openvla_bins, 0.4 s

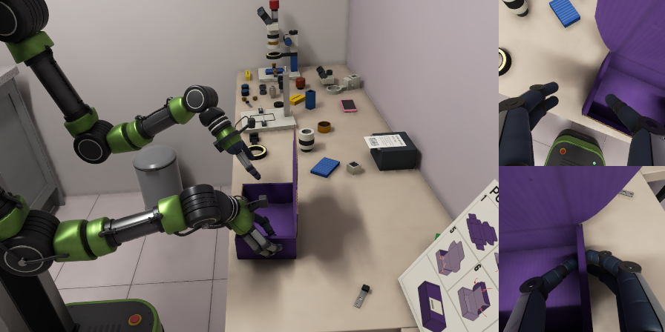R 60 187 959, 70 63 34, -8 53 -84, 12, tips 0 -15 145, 12 14 147, -12 14 147. L 7 1 1126, 51 63 59, 28 53 -80, 69, tips 0 43 145, 12 -42 147, -12 -42 147. Base. Camera 1482, -8 -84 -53

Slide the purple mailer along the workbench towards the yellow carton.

131 111 154 128 123 125 0 128 135 125 128 122 126 128 122 126 113 108 161 118 99 117 140 128 128 128 128 128 128 128 128 128 128 128 128
